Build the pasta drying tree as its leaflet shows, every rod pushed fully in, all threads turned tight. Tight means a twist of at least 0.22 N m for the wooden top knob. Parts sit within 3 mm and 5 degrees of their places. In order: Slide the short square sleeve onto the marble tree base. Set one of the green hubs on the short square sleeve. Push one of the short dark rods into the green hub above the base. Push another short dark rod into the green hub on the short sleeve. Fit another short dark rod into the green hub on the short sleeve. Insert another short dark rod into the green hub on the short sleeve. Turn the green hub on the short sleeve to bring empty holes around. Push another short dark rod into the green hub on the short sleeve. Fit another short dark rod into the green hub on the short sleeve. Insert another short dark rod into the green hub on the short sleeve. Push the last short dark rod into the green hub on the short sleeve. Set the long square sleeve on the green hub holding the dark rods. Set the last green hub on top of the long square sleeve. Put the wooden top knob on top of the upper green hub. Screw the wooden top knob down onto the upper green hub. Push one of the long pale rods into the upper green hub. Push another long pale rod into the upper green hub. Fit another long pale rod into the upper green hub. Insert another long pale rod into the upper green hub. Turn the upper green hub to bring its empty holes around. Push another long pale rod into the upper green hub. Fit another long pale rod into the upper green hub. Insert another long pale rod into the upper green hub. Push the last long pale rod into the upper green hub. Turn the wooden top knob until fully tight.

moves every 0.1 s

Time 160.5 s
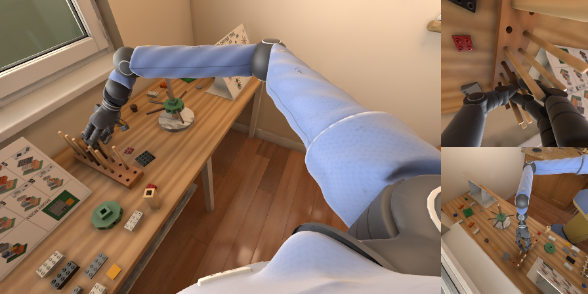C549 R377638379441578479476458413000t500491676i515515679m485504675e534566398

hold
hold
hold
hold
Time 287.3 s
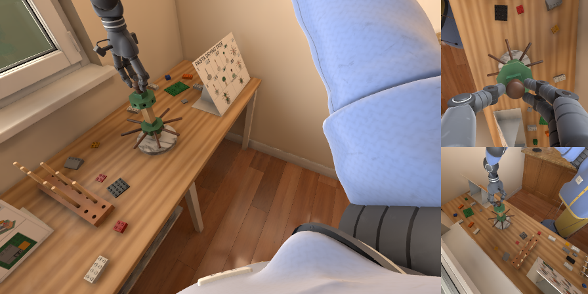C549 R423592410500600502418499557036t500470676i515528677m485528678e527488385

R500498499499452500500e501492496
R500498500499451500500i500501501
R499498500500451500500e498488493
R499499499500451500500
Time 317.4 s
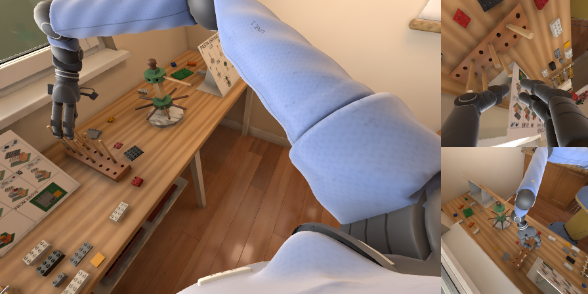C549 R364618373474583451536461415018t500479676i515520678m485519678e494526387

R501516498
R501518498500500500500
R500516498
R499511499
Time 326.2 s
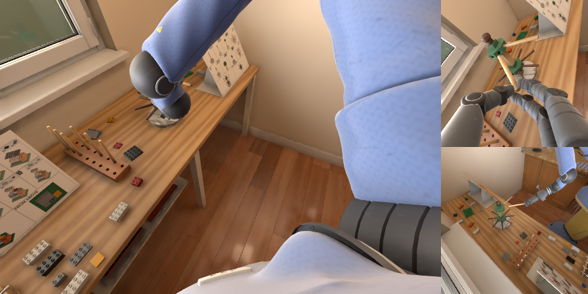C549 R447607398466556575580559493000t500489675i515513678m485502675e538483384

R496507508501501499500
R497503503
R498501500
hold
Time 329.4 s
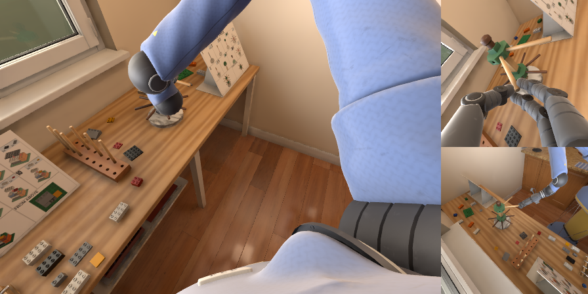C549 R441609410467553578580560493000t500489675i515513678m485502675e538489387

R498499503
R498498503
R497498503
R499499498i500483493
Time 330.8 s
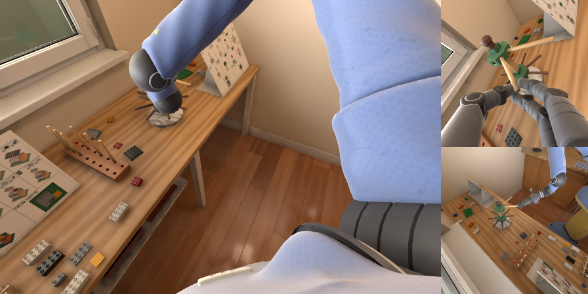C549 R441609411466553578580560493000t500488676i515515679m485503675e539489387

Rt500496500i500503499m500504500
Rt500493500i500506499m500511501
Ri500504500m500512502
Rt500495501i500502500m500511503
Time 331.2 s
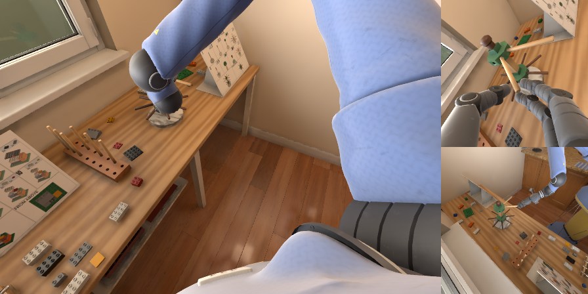C549 R441609411466553578580560493014t500481676i515520678m485514676e539489387

hold
Rm500504501
R501495495
R503490490
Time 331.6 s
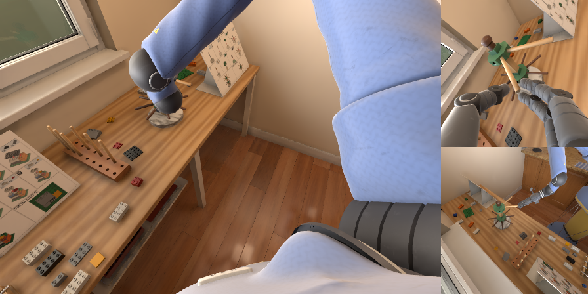C549 R441608410466553578580560493018t500479677i515520678m485519678e539489387

R504483483499501500500
R504477476497501499500
R494479473490501499500
R479487474480502500500e520490496
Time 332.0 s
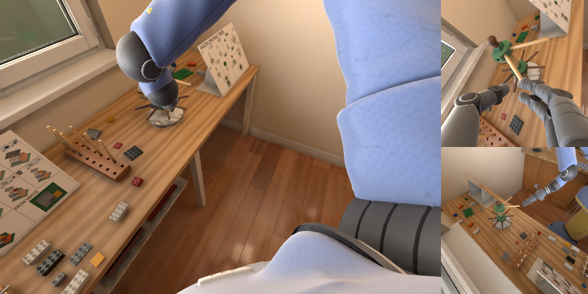C549 R440600400468561572580559486018t500479677i515520678m485519678e540481383

R469494478474503499500
R463498480472503499500
R460501481471504498500
R461502482471504498500
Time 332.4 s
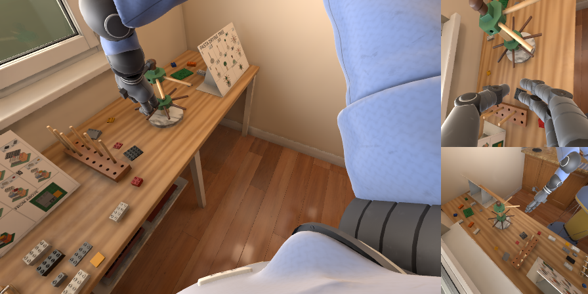C549 R427601392472584547579548462018t500479677i515520678m485519678e541482384

R461502482471505497500e485517508
R462502482472505496500
R461502482473505495500
R461504482472506494500
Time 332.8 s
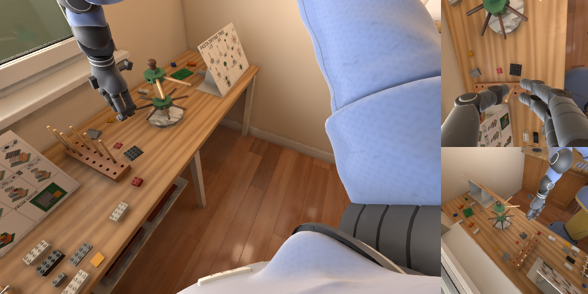C549 R409603383482598506577518439018t500479677i515520678m485519678e530489386

R461504483473506493500
R462504483474506492500
R464505483475506491500e446525495
R466507484477506491500e444521490
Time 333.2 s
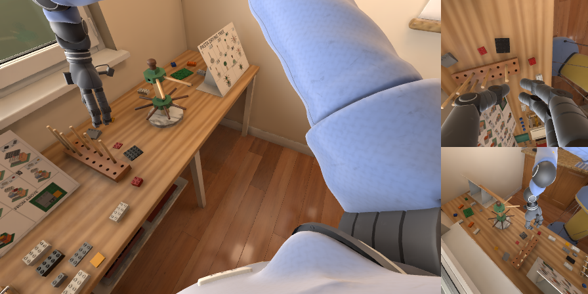C549 R393605375494595468571482432018t500479677i515520678m485519678e509500386

R472512486482504493500e450515487
R481520490488503495500e461516490
R489523494493502497500
R496520497497501499500
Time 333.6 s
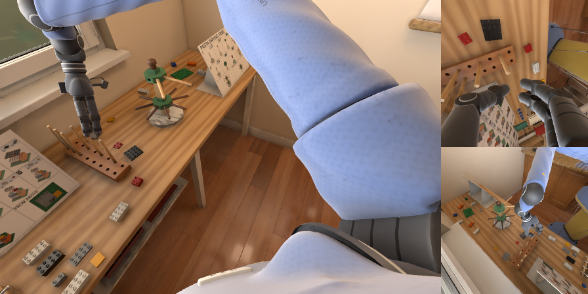C549 R386614372499588453567465434018t500479677i515520678m485519678e493507382

R499513499
R500507499
R500503498
hold
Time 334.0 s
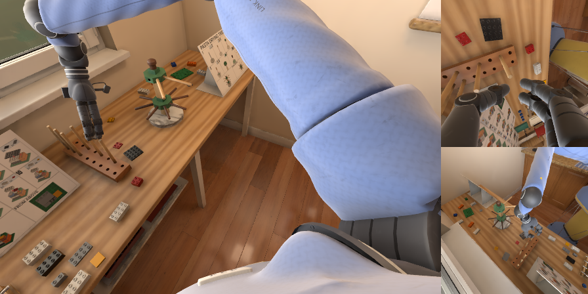C549 R386617372499588453567465434018t500479677i515520678m485519678e492510382

hold
hold
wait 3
R500504499
R501511500500500501500
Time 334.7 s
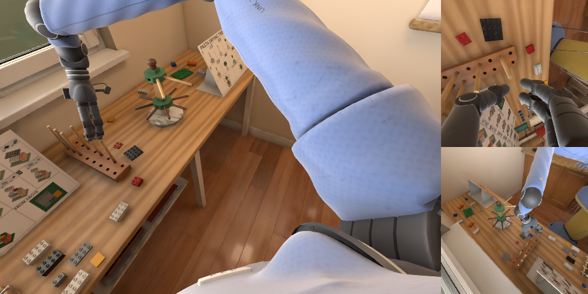C549 R386618372499588453567466434018t500479677i515520678m485519678e493510383

R501516500
R500517500
R499514498
R499510498500500500500
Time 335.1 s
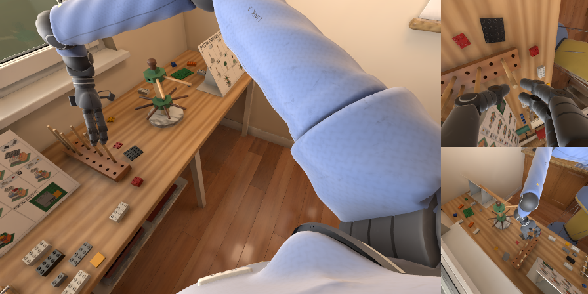C549 R386625372498588453567466434018t500479677i515520678m485519678e493515384

R500505498
R500503499
hold
hold
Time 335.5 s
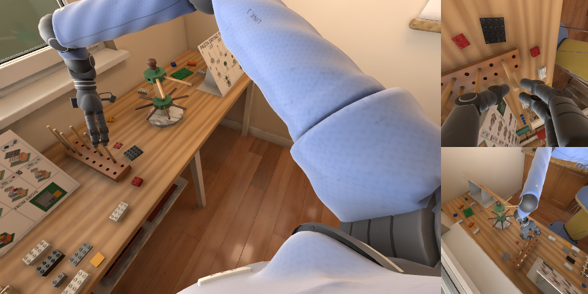C549 R386627372498588453567466434018t500479677i515520678m485519678e493517384

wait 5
Rt500505500i500496500m500496500
hold
Rt500505500i500496500
Rt500505500i500495500m500496500
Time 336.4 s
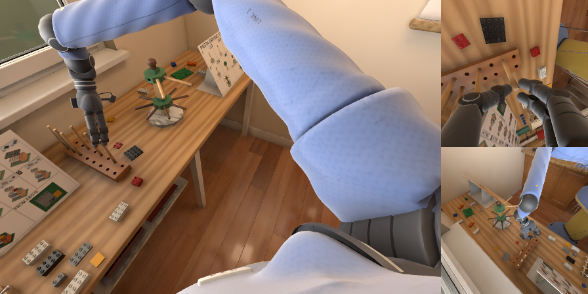C549 R386627372498588453567466434009t500484677i515516678m485516678e493517384

Rt500505500m500496500
Rt500505500i500495500
Rt500499500i500501500m500496501
Ri500500499m500496500
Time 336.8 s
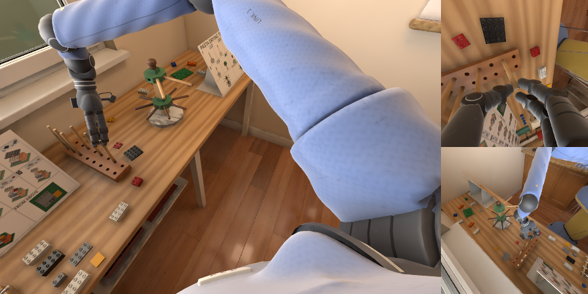C549 R386627372498588453567466434004t500487677i515515679m485512678e493517384

Rt500499499i500500499m500495500
Rt500505498i500496499m500498499
Rt500511496i500492497m500496497
Rt500516494i500488496m500492496
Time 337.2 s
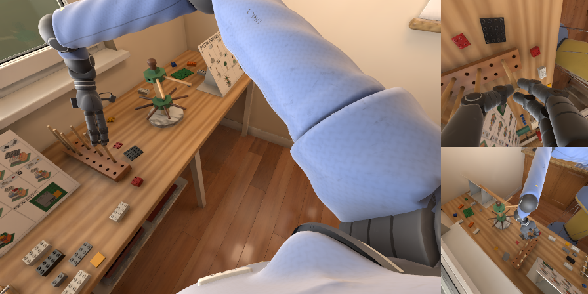C549 R386627372498588453567466434000t500489676i515515678m485507676e493517384

Rt500515494i500486495m500492496
Rt500513494i500485494
Ri500483493
Rt500511495
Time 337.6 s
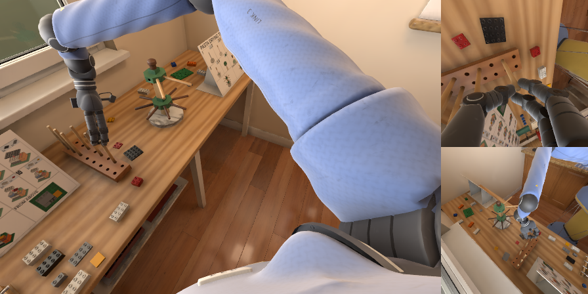C549 R386627372498588453567466434000t500491675i515515679m485504675e493517384

hold
Rt500506497i500491497m500498499
Rt500501500i500500501m500500501
Rt500499500i500502500m500502500
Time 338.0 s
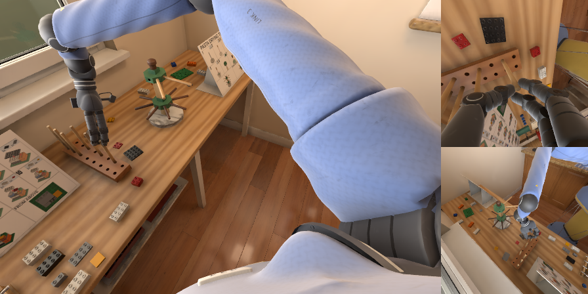C549 R386627372498588453567466434000t500490676i515516679m485504675e493517384

Rt500497500i500503500m500503500
Rt500496500i500503499m500504500
Rt500491500i500506499m500509501
Ri500504499m500511502
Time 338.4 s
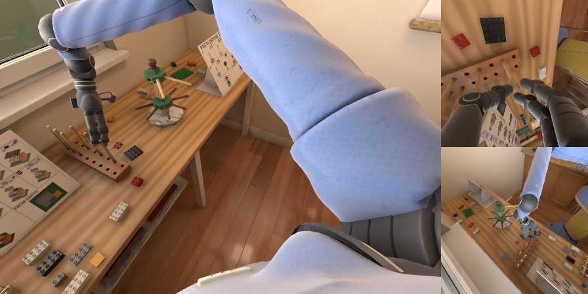C549 R386627372498588453567466434010t500484676i515521678m485510676e493517384

Rt500494500i500500499m500510502
Rt500497501
Rm500504501
hold
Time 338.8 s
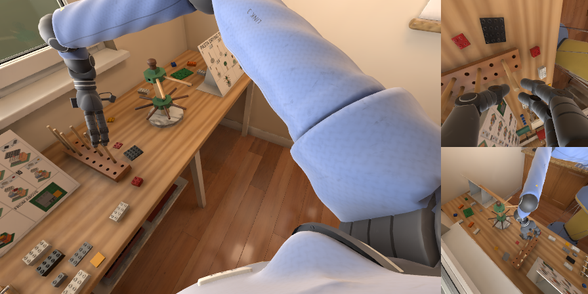C549 R386627372498588453567466434018t500479677i515521678m485518677e493517384

Ri500499500
hold
hold
hold
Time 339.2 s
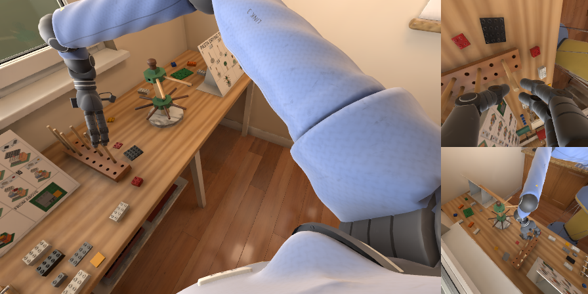C549 R386627372498588453567466434018t500479677i515520678m485519678e493517384

hold
hold
hold
hold
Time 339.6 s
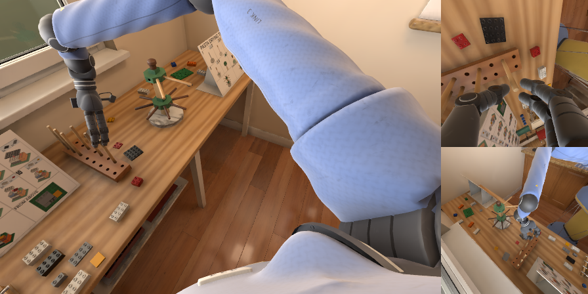C549 R386627372498588453567466434018t500479677i515520678m485519678e493517384

hold
R500499497
R500499496
hold
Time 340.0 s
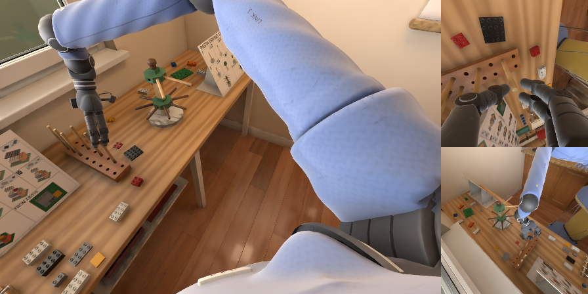C549 R387627371498588453567466434018t500479677i515520678m485519678e493517385

hold
hold
Rt500506499i500496500m500496500
Rt500506499
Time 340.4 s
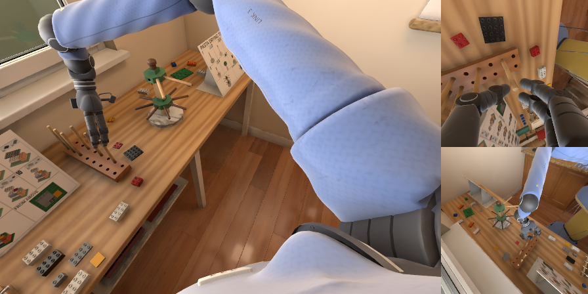C549 R387627371498588453567466434014t500482676i515518678m485518678e493517385

Rt500505500i500496500m500496500
Rt500504500i500496500m500496500
Rt500504500i500496500m500496500
Rt500504500i500495500m500496500
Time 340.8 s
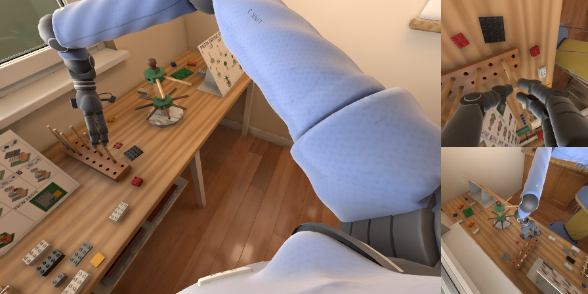C549 R387627371498588453567466434005t500486677i515515678m485513678e493517385

Rt500499500i500501500m500496500
Ri500501500m500496500
Rm500496500
Rt500503499i500497499m500500499
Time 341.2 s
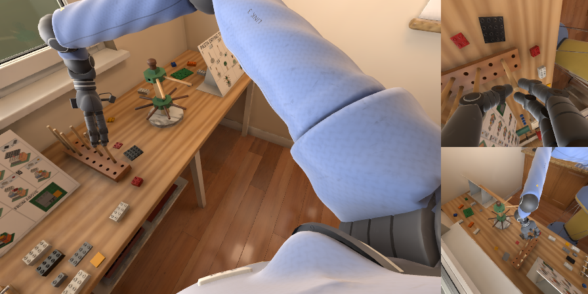C549 R387627371498588453567466434004t500485677i515516679m485509678e493517385

Rt500509497i500492497m500496498
Rt500514494i500488495m500493496
Rt500515493i500487495m500491496
Rt500513494
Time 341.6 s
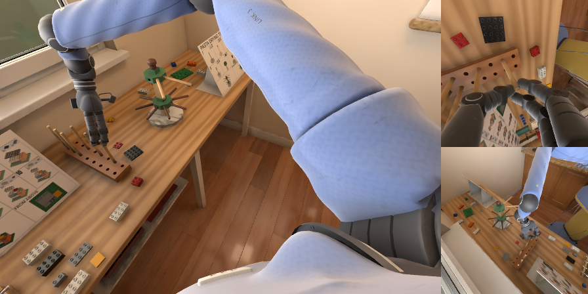C549 R387627371498588453567466434000t500490675i515515678m485504675e493517385

Rt500511495i500486494
hold
hold
R500491499
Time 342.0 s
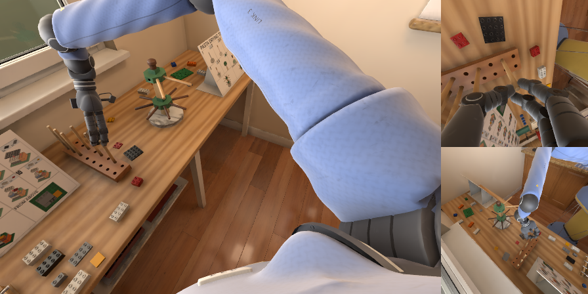C549 R387627371498588453567466434000t500490675i515515678m485503675e493517385

R500481499
R500469499
R502460500500499501500
R510454506500495505500
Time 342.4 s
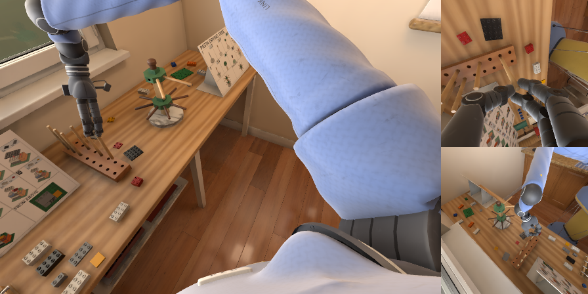C549 R388612372497588453569467435000t500490675i515515678m485503675e495509384

R520453514500491510500
R532462524500487516500
R539474530500484520500
R543482533501482522500e566493513
